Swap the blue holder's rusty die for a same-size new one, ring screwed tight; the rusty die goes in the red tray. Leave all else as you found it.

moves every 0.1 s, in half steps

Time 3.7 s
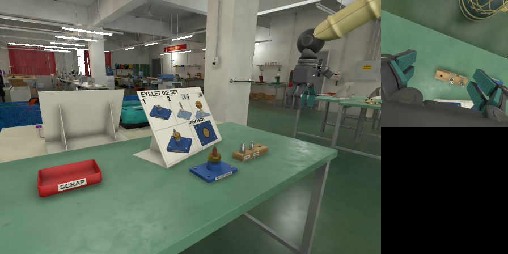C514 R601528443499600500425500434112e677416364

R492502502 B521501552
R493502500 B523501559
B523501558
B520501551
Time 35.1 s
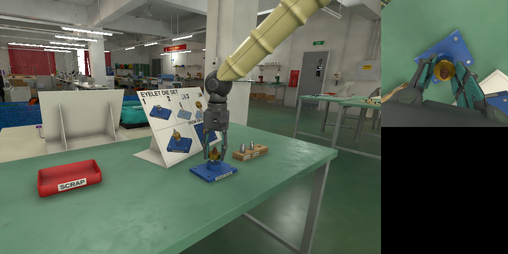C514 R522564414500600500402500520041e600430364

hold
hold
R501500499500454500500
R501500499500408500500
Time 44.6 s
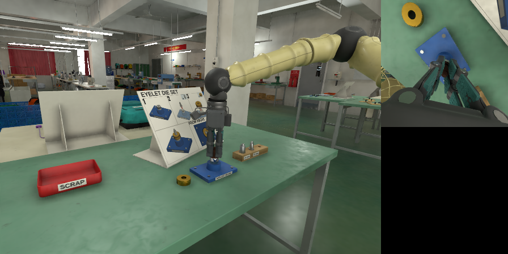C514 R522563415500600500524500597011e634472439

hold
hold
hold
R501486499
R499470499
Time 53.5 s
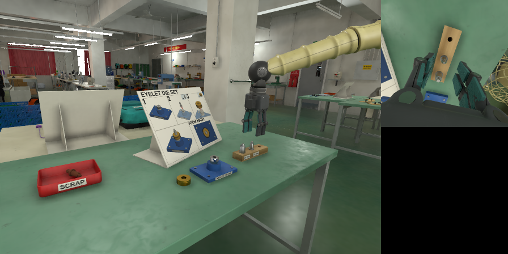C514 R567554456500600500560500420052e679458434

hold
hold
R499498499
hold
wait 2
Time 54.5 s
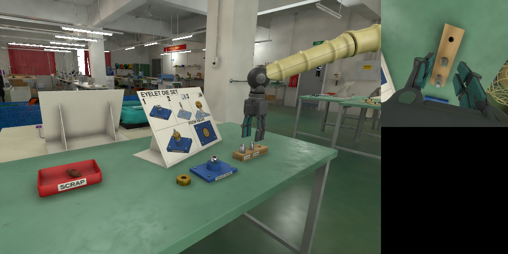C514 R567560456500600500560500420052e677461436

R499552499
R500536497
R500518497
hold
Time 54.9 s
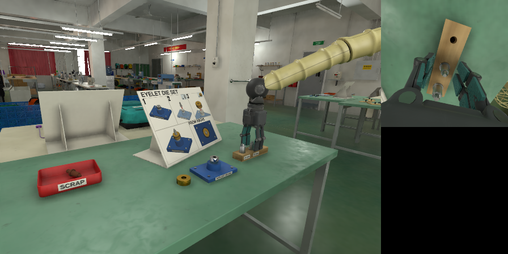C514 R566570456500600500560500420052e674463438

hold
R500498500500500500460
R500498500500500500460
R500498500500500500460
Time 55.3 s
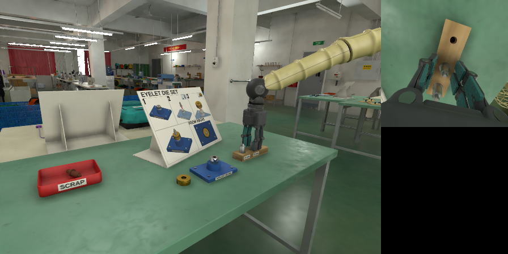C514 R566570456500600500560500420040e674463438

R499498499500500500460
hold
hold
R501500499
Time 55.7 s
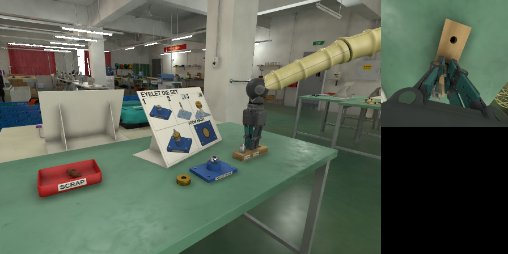C514 R566570456500600500560500420011e674463438

Re506506503
hold
hold
hold
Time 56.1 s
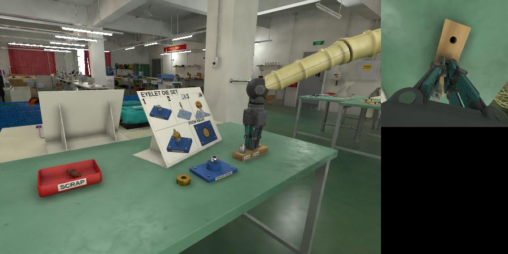C514 R567570456500600500560500420010e675464438

R499486499
R499470499
R499452499500494500500
R499444499500484500500
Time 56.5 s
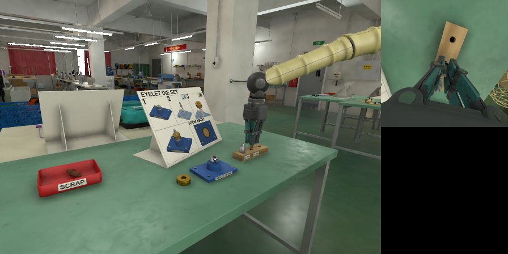C514 R566565456500600500562500421010e676462437

R496438496500474500500e517496495
R488436489500468500500e510496496
R470450473500464500500e486492496
R454472458500462500500e463490498
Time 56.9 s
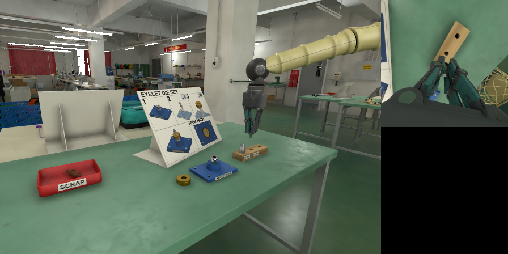C514 R562552452500600500580500440010e678460436

R445488450499462499500e450492499
R443496449500464500500e449496500
R443500449500464500500
R445500450499464501500
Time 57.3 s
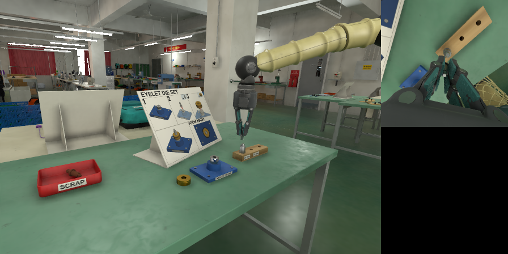C514 R550551441501600500593500464010e666459435

R443500449499462501500
R444500450499464501500
R444498450499464501500
R443500449499464501500e448506499
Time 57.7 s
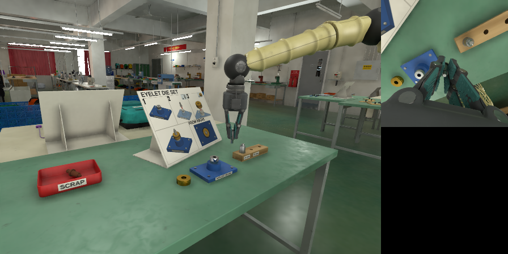C514 R538551430500600500600500492010e654458434

R445500448501464501500e446508497
R444502450501464501500
R444506450499464501500
R447512451499464501500
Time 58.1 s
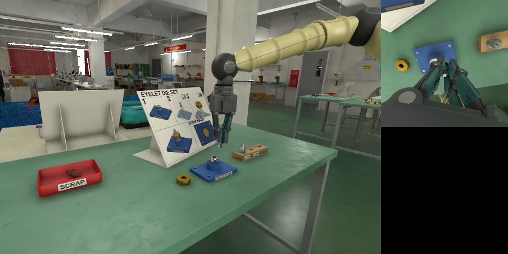C514 R526552419500600500598500519010e641459433

R462524464500474500500
R478530479500484500500
R490520492499492501500
hold
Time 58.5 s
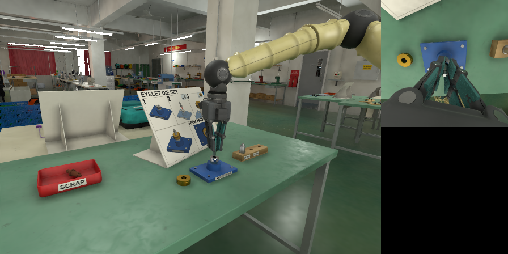C514 R521557416500600500596500529010e634461432

hold
R500498497
hold
R500500500
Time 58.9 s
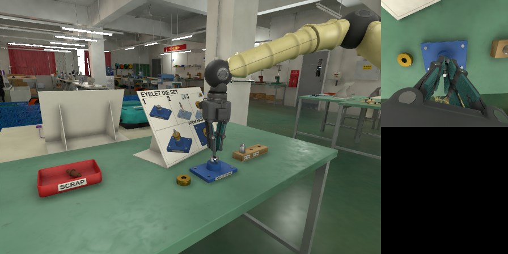C514 R521556415500600500596500529010e634461432

R500502500
R501506499
R501512499
R501514499
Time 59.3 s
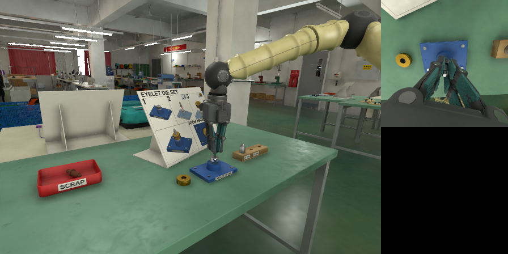C514 R522558415500600500596500529010e634462432

R500510500
hold
hold
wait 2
R500506497
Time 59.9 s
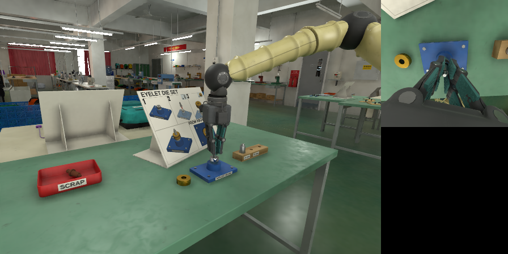C514 R522559415500600500596500529010e634462433

R500512497
R500516500
R500514500500500500540e498510507
R500508500500500500540
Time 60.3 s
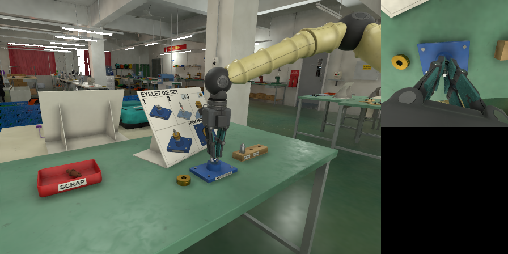C514 R522562415500600500596500529014e633463433

R500502500500500500540
R499500499500500500529
R500500497
hold
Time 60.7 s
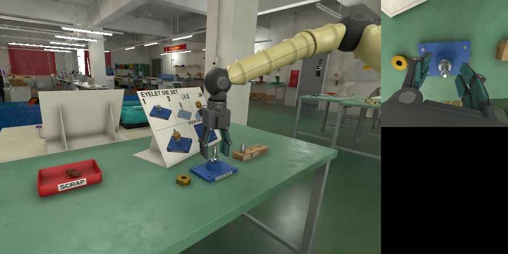C514 R521563415500600500596500529063e633464433

hold
hold
R500484500
R499466499
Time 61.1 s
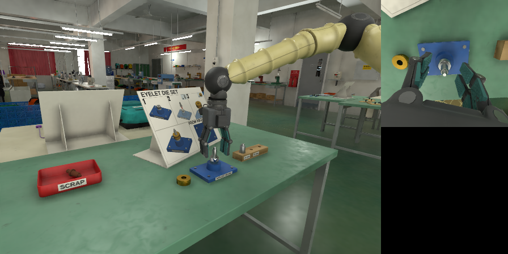C514 R522561415500600500596500529063e633463433

R490448492
R480442483
R458456468e466484477
R437476454e439492471
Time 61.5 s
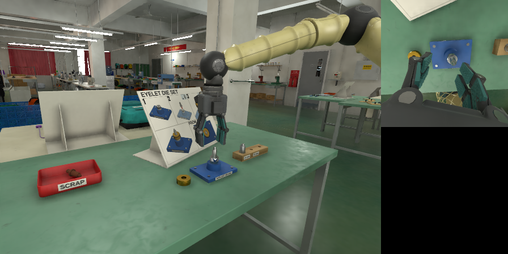C514 R517551412500600500596500529063e631459430

R425496447e422498468
R426506445e422502468
R437520451e431510474
R448538461
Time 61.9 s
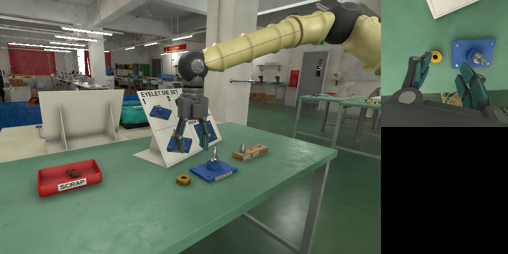C514 R501553399501600500596499529063e614460423

R463558474
R475568482
R488560489
R496542496
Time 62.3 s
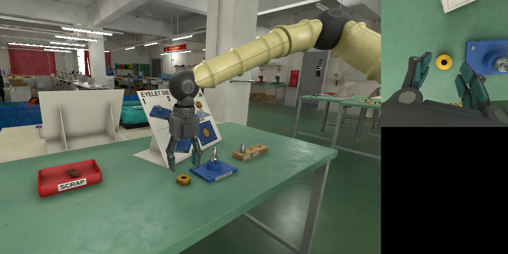C514 R496565396501600500596499529063e605464421

R499522499
hold
hold
R503498500
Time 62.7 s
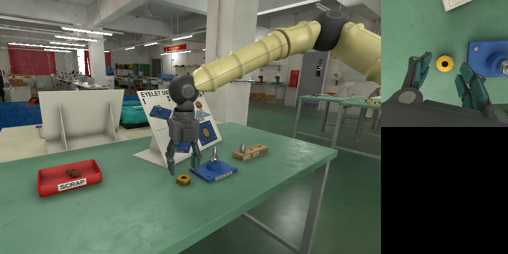C514 R496568396500600500596500529063e604465421

R503500500
R501512501
R500524500e495514507
R501534499e493516507
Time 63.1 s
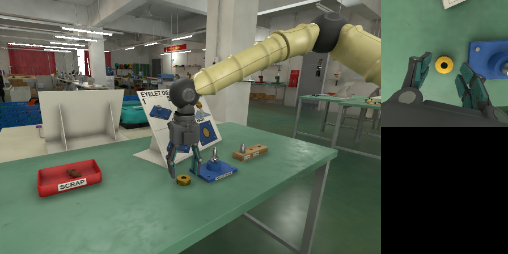C514 R496571396500600500596500529063e604467421

R500536500e491516505
R500532500e490512504
R501524499e493510504
R501512499
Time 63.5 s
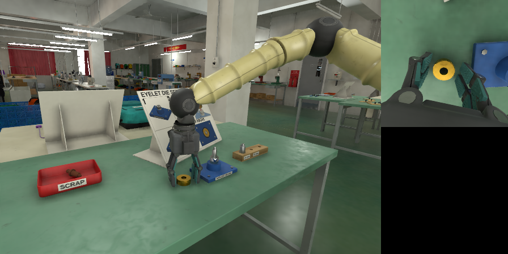C514 R496577396500600500596500529063e602469422

hold
hold
R499498499500500500465
hold
R500500500
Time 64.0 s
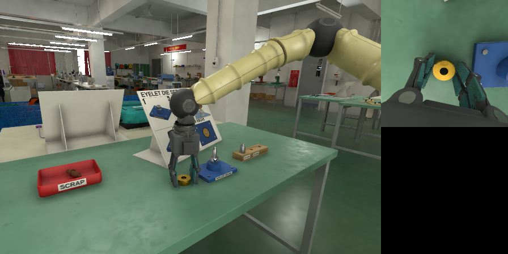C514 R496578396500600500596500529041e602470422

hold
hold
hold
R500482500
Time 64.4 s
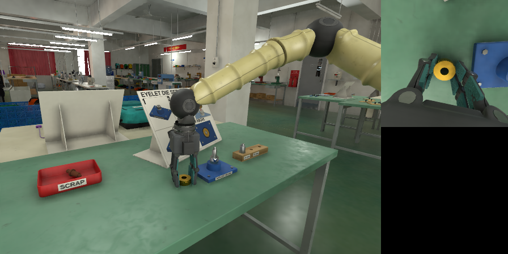C514 R496578396500600500596500529041e602470423

R500464500500496500500
R499440499500482500500
R500428497500470500500
R500422500500466500500e522486504
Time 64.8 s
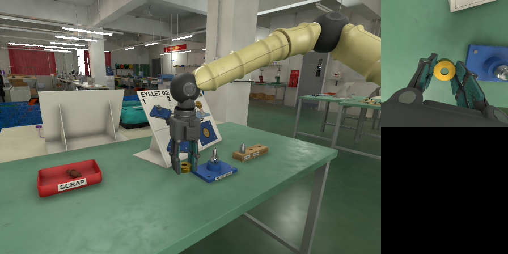C514 R496564396500600500590500544040e605466422

R504422502500466500500e525488507
R516428512500466500500e535490512
R530438521500466500500e543492518
R545458532500464500500e552498528
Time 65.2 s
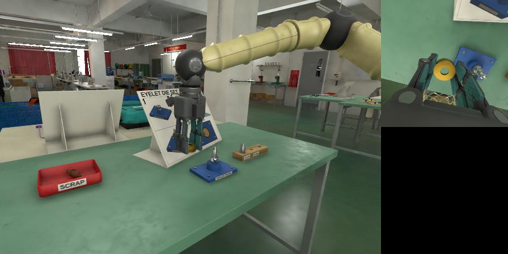C514 R499551399499600500578500563040e613464425

R556478541500466500500e559506536
R560494546499466499500e565514539
R559498544499466499500e563518537
R560502543501466499500e563520537
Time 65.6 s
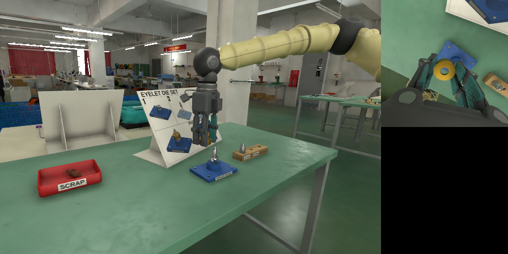C514 R513549409499600500556501583040e627466433

R559508541501466499500e561520534
R545518532499476499500
R524524521499486499500
R510518508
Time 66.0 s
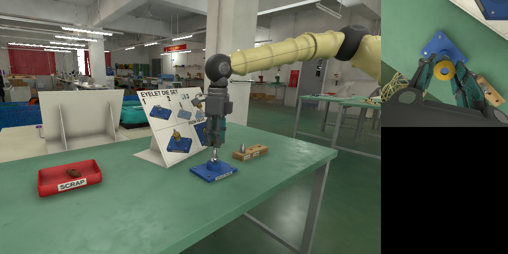C514 R522553416500600500542500591040e637471439

hold
hold
hold
R499514499
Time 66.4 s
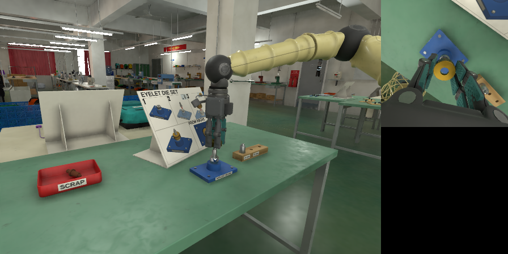C514 R522553416500600500542500591040e637471439

R500528500
R500530500
R500524500
R501518499
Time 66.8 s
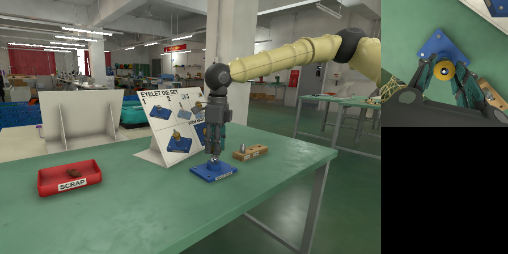C514 R522559416500600500542500591040e636473440

R500514497
R499508499
hold
hold
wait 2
